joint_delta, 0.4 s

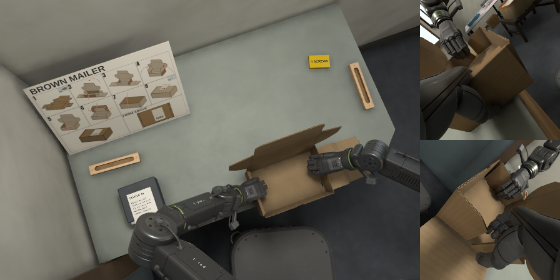R joints 41 38 -75 92 80 -44 -67, 424 -63 800, 20 5 -98, -22 97 1, 35, tips 13 16 104, 18 63 105, 3 63 105, -10 64 102, -23 65 92. L joints 66 51 -127 101 7 2 43, 356 150 768, 4 -11 -99, -25 96 -12, 13, tips 12 -28 104, 18 -54 105, 4 -54 105, -10 -55 102, -24 -54 92. Torso joints 800. Base. Camera 295 308 2092, 18 -2 -98, -8 -100 1

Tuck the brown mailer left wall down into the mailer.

R499502500503499501501501t500500500i499500500m500499500r500500500l499501499 L502505496508501501502487t505469485i500517494m500510496r500504499l501502500 B500500500
